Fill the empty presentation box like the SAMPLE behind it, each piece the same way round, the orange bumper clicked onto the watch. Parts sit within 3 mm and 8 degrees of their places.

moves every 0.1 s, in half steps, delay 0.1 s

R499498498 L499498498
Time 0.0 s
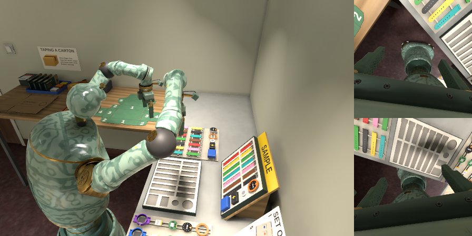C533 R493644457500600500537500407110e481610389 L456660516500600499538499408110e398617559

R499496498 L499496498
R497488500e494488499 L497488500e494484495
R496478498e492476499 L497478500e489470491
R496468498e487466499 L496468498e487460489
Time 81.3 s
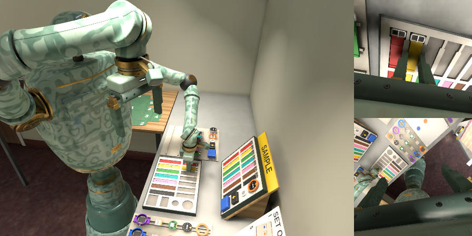C533 R472576366503600498435500424110e400538362 L509714463500600500484500401021e509623527

hold
hold
hold
L500498500
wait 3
L501488504
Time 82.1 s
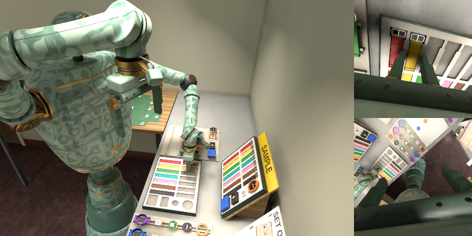C533 R472576366503600498435500424110e400538362 L509713463500600500484500401031e509623527

L503474510
L508472531e502472533
L514478557
L521486581
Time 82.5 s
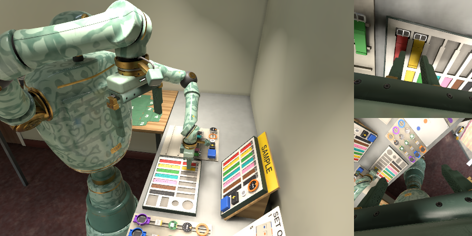C533 R472576366503600498435500424110e400538362 L510709466500600500484500401031e509619531

L524496596
L524502591500502500500
L519502570
L512506548
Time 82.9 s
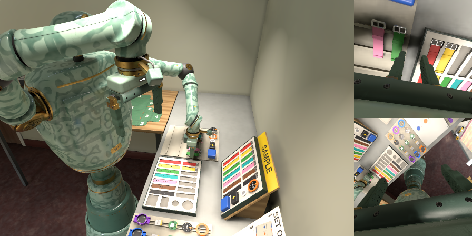C533 R472576366503600498435500424110e400538362 L515708485500600499483499401031e505614546

L508510529
L504508512
hold
hold
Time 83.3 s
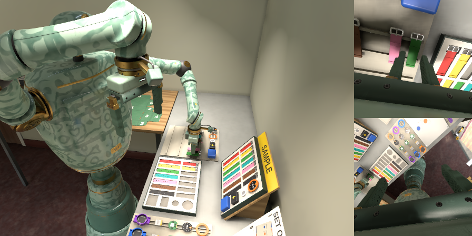C533 R472576366503600498435500424110e400538362 L517710492500600499483500402031e503613550

hold
L497514500
L496526498
L496524498
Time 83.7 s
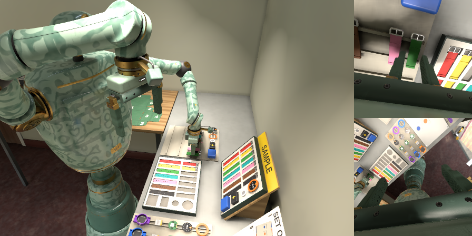C533 R472576366503600498435500424110e400538362 L517712492500600500483500401031e503613550

L499514498
L498508501
hold
hold
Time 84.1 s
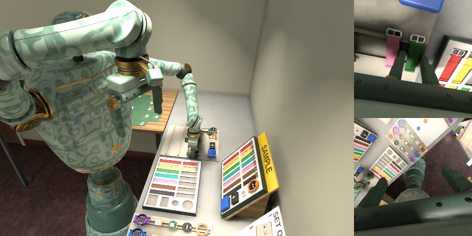C533 R472576366503600498435500424110e400538362 L516715492500600500483500402031e503615548

L500500500500500500487
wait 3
L500500500500500500496
hold
hold
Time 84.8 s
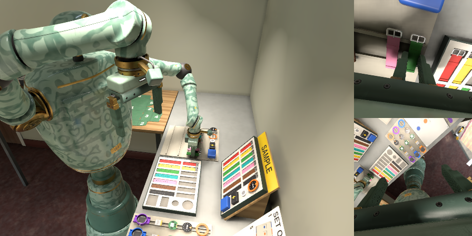C533 R472576366503600498435500424110e400538362 L516715492500600500483500402021e503616548

L499488498500500500490
L497476492
L493470473
L488474449
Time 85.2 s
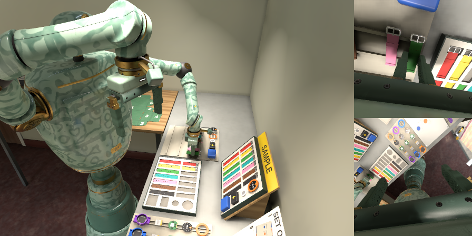C533 R472576366503600498435500424110e400538362 L516712491500600500483500401021e503615549

L482484424e524510448
L478494408500498500500e527518429
L476498399e525524418
L476500402e519524417
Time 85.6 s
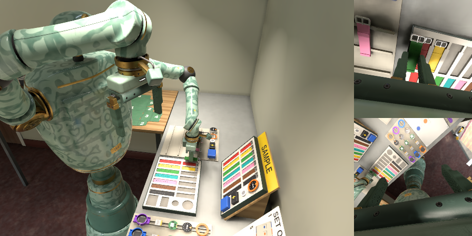C533 R472576366503600498435500424110e400538362 L512709474500600500484500401021e508617539

L479502416
L482504434
L488506457
L492510476
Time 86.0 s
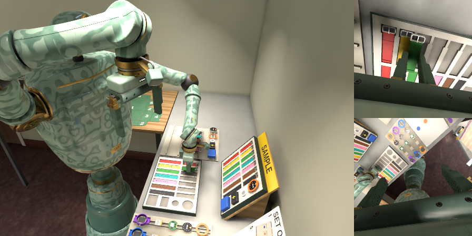C533 R472576366503600498435500424110e400538362 L508710457500600500484500401021e511621523

hold
L499502498
hold
hold
L498506501
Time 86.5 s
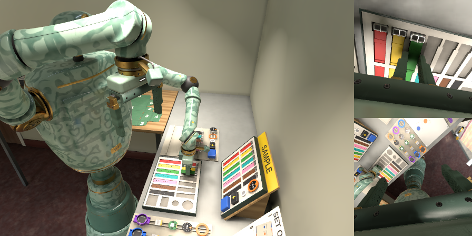C533 R472576366503600498435500424110e400538362 L508711455500600499484499401021e510623520

L498512501
L498512501
L500508500
hold
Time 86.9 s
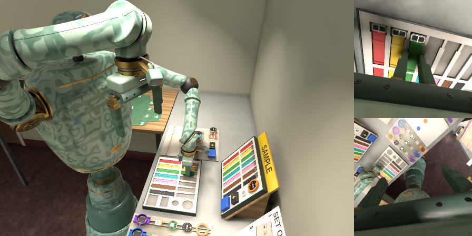C533 R472576366503600498435500424110e400538362 L507713455500600500484500401021e510624519

hold
hold
hold
hold
L498500501
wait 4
L500498500
hold
L500498500500500500510
hold
hold
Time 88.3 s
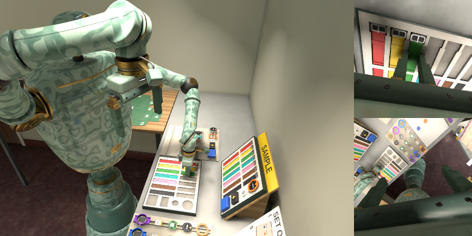C533 R472576366503600498435500424110e400538362 L507714455500600499484500401029e510624519

hold
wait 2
L498486501
L501470504
L503456518
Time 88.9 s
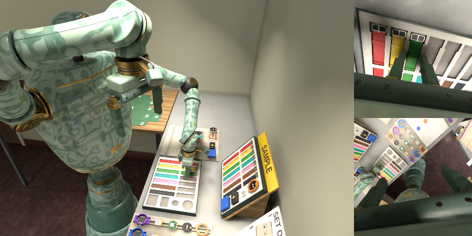C533 R472576366503600498435500424110e400538362 L507713455500600500484500401031e510623520

L506448535
L512450565
L518458590
L520470604
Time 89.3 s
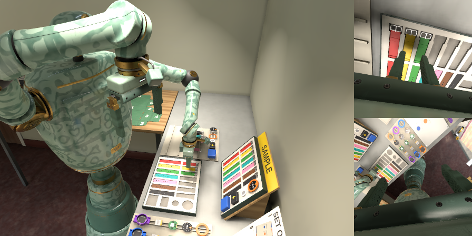C533 R472576366503600498435500424110e400538362 L509702463500600499484499401031e511617529

L521478608
L521484608
L522490610
L522496610
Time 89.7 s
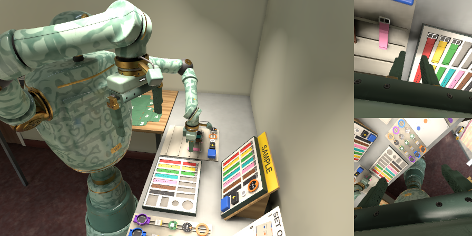C533 R472576366503600498435500424110e400538362 L513698483500600499484499401031e504609550

L522500610
L522506610
L521512608
L522520605
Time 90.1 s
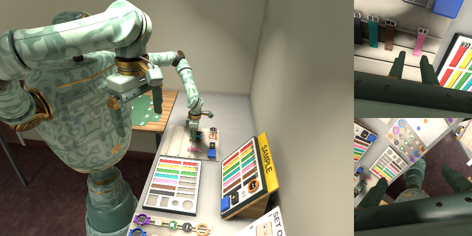C533 R472576366503600498435500424110e400538362 L519697509500600499483499401031e493602565

L520528599
L515538576
L509544547502502499500
L505540524
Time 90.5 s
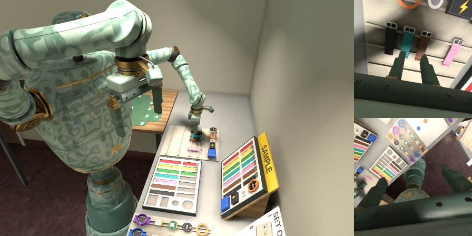C533 R472576366503600498435500424110e400538362 L523703529500600499484499401031e488599570

L502528506
L498514501
hold
hold
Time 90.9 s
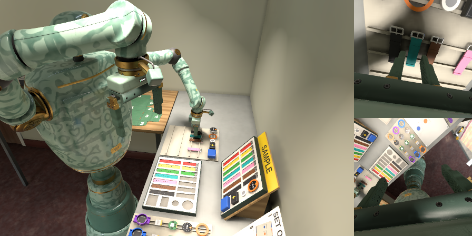C533 R472576366503600498435500424110e400538362 L524710532501600500483500402031e489602569

hold
L502512499
L502524499498500501500
L502524499
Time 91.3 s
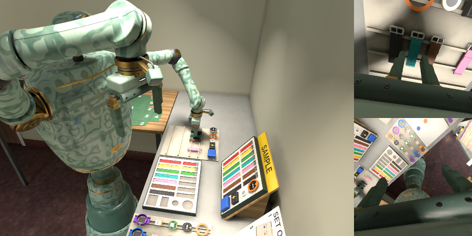C533 R472576366503600498435500424110e400538362 L524710533501600500483500402031e490602568

L500514500
L500506500
L500504500
hold
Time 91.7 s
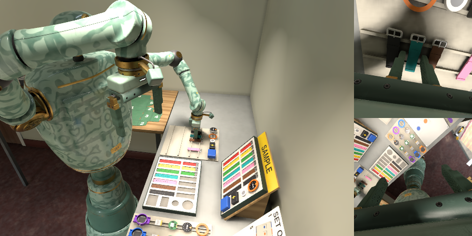C533 R472576366503600498435500424110e400538362 L524715532500600499483499402031e491604567

hold
L498498501500500500487
hold
hold
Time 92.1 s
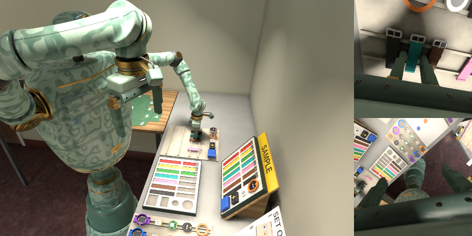C533 R472576366503600498435500424110e400538362 L524715532500600499483499402021e491604567

L500500500
L500500500499500498496
hold
hold
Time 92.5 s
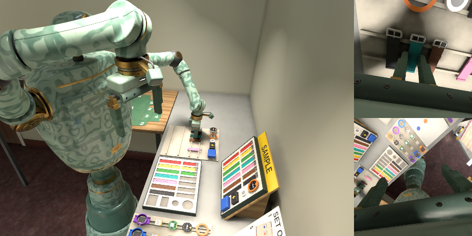C533 R472576366503600498435500424110e400538362 L524715532501600499483499402021e491604567

L499486498500500500490
L499472496
L497458485
L492448469
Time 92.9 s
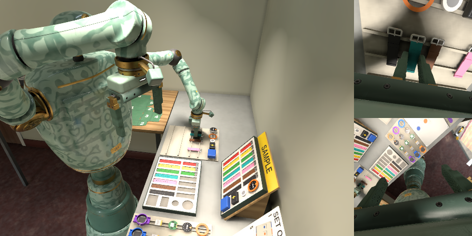C533 R472576366503600498435500424110e400538362 L524711532501600499483499402021e490603568

L487448441
L481454415
L480464404
L480474396e538518460
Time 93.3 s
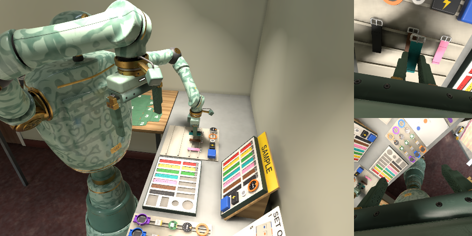C533 R472576366503600498435500424110e400538362 L521701518501600499483499402021e490601568

L478482395e547518446
L478486395500500500500e547522442
L477492396e545528436
L477498396e545528426
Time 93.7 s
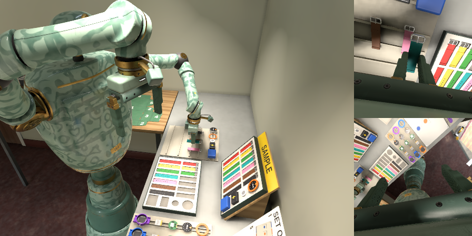C533 R472576366503600498435500424110e400538362 L516697495501600499483500401021e499605558

L478502395
L478506395
L477512396
L478516398
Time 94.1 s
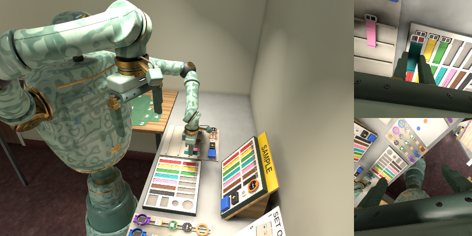C533 R472576366503600498435500424110e400538362 L512698475500600499483500401021e508611541

L479522399
L480528404500498500500
L483538426
L489544454
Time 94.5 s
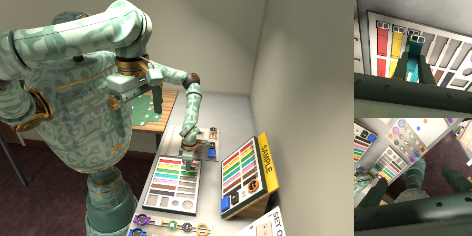C533 R472576366503600498435500424110e400538362 L507704451500600500484500401021e512618520

L495538479
L499528496
L498516501
hold
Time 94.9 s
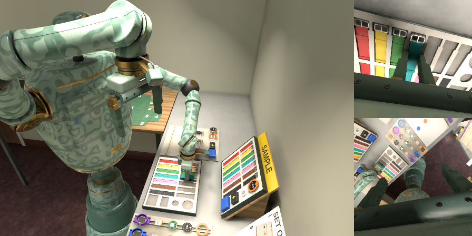C533 R472576366503600498435500424110e400538362 L506711447500600500484500401021e511624512

hold
hold
L501504502
L500510500500502500500
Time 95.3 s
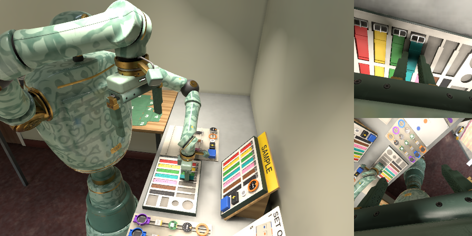C533 R472576366503600498435500424110e400538362 L506712447500600499484500401021e510624512

L497512500
L498508501
hold
hold
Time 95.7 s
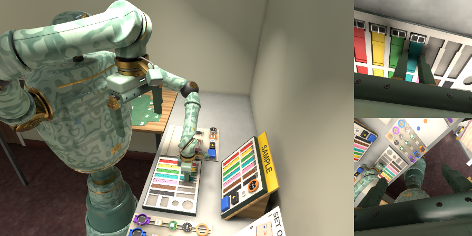C533 R472576366503600498435500424110e400538362 L506714447500600500483500401021e510626512

hold
L500498500
hold
hold
L500498500500500500510
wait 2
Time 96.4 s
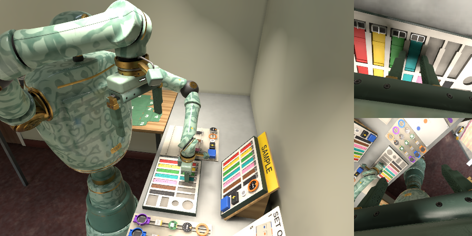C533 R472576366503600498435500424110e400538362 L506713447500600500483500401031e510625512

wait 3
L498488501
L500474503
L502460513
L505452528
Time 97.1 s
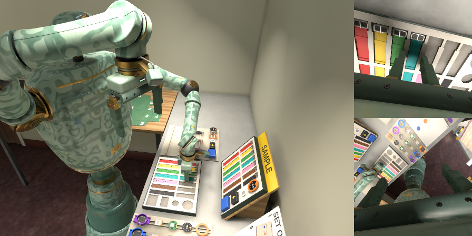C533 R472576366503600498435500424110e400538362 L506711447500600499483499401031e511624513

L511450553
L516458577
L519468592
L520476596
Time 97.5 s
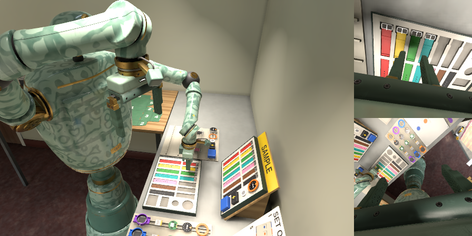C533 R472576366503600498435500424110e400538362 L509701458500600499483499401031e512617525

L520482596
L520488596
L520494596
L521502598
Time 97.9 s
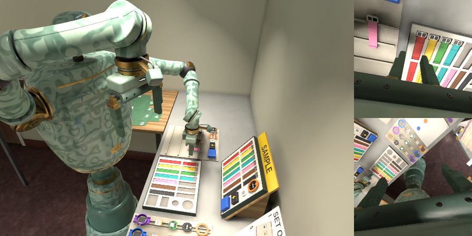C533 R472576366503600498435500424110e400538362 L513697478500600499483499401031e507611544

L521518591
L518532583
L512544558
L507550530
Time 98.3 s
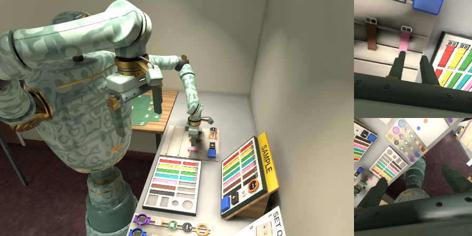C533 R472576366503600498435500424110e400538362 L518701498500600499483499401031e499607557

L503542510e506512488
L500528503e506506491
L500514500e504502495
hold
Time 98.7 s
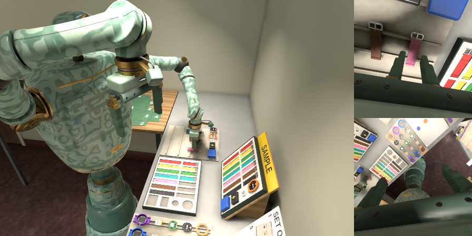C533 R472576366503600498435500424110e400538362 L519709502500600500483500401031e500609556

L500498500
hold
L500500500
L497512500
L497524500
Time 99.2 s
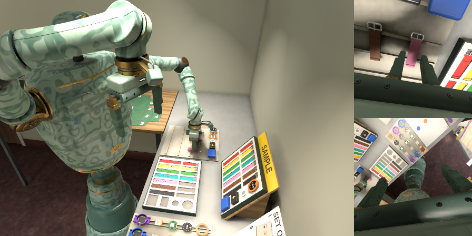C533 R472576366503600498435500424110e400538362 L519710502500600500483500401031e500609556

L497522500
L498514501
L498508501
hold
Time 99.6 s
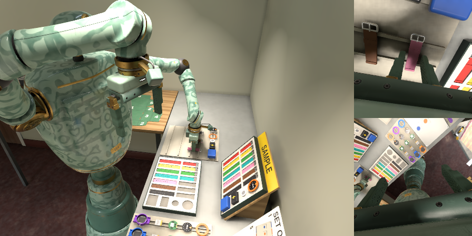C533 R472576366503600498435500424110e400538362 L518714502500600500483500401031e500612554

hold
L500500500499500498487
hold
L500500500500500500500
